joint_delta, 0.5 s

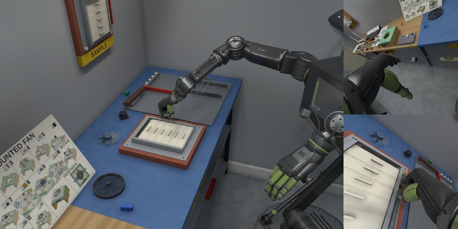R joints 99 57 -120 79 63 -56 83, 581 -460 855, 1 6 -100, 70 -71 -4, 0, tips 14 35 124, 16 58 126, 7 44 67, -10 40 60, -21 38 55. L joints 95 66 -71 124 74 -89 57, 441 250 1060, 0 0 -100, -100 0 0, 96, tips 15 12 123, 21 -106 124, 4 -106 125, -13 -107 122, -28 -104 102. Torso joints 381. Base. Camera 930 761 1744, -24 -79 -56, -95 31 -3

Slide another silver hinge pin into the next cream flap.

R529529510528503474479506t500496500i499504500m500500500r500500500l500500501 B500500500
